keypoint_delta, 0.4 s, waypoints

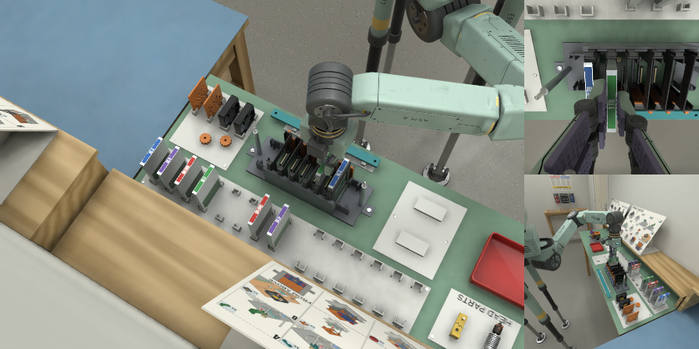R 36 998 449, 0 100 0, -86 0 52, 9. Base. Camera 1146, -8 92 39, 100 9 0

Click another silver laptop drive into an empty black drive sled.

R500534500493500505508500496 B500500500
